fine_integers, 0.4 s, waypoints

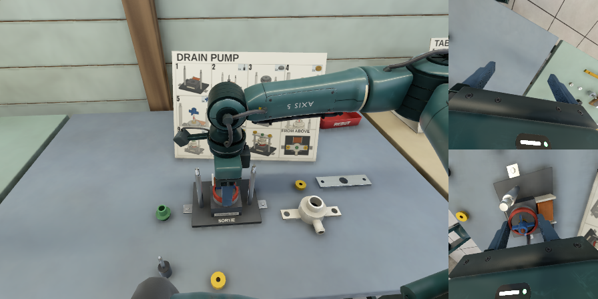R 405 -109 873, 0 1 -100, 98 -20 -1, 57. L 401 348 1014, 0 0 -100, 0 100 0, 110. Base. Head -16 42. Camera 110 -23 1264, 72 -20 -67, -27 -96 0
40497,-10921,87335,-24327,-19773,1,5668,40142,34799,101425,-12,31413,-11,11000,0,0,0,-2741,7293

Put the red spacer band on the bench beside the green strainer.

40503,-10916,88032,-24391,-19809,1,4673,40125,34761,101404,-10,31414,-10,11000,7,-8,2,-2692,7290
